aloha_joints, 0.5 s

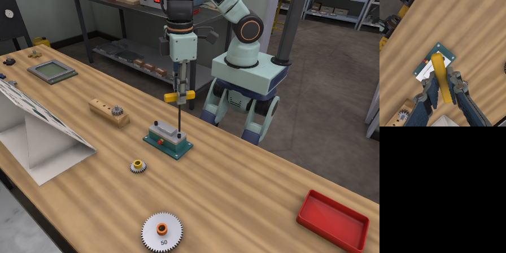R joints 49 46 84 99 -47 79 -102, 500 49 219, 0 0 -100, 56 83 1, 17. Torso joints 370. Base. Camera 964 439 596, -62 -47 -63, -62 78 3
[0.847, 0.811, 1.463, 1.726, -0.822, 1.381, -1.784, 0.12, 0.370, 0.000, 0.000, 0.000]

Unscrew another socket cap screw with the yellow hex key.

[0.783, 0.608, 1.231, 1.726, -0.600, 1.240, -0.781, 0.00, 0.370, 0.000, 0.000, 0.000]
